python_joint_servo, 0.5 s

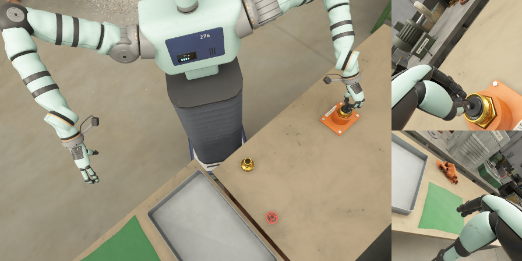R joints -1 133 -20 125 91 -21 52, 376 -413 341, 0 0 -100, 100 0 0, 81, tips 13 -10 103, 18 89 104, 3 90 105. L joints -46 69 13 111 43 -37 58, 240 563 123, 3 4 -100, -92 -40 -5, 5, tips 14 -29 104, 18 -46 105, 4 -46 105. Torso joints 371. Base. Camera 692 11 1112, -43 -8 -90, 15 98 -16
right.servo_j([-0.023, 2.315, -0.353, 2.180, 1.588, -0.364, 0.900])
right.gripper.move(0.081)
right.move_thumb(0.013, -0.010, 0.103)
right.move_index(0.018, 0.089, 0.104)
right.move_middle(0.003, 0.090, 0.105)
left.servo_j([-0.811, 1.198, 0.225, 1.942, 0.748, -0.648, 1.016])
left.gripper.move(0.005)
left.move_thumb(0.014, -0.029, 0.104)
left.move_index(0.018, -0.046, 0.105)
left.move_middle(0.004, -0.046, 0.105)
torso.move(0.371)
base.move(0.000, 0.000, 0.000)

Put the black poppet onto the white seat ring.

left.servo_j([-0.788, 1.181, 0.200, 1.924, 0.729, -0.640, 1.007])
left.gripper.move(0.000)
left.move_thumb(0.014, -0.032, 0.103)
left.move_index(0.018, -0.044, 0.104)
left.move_middle(0.004, -0.043, 0.104)
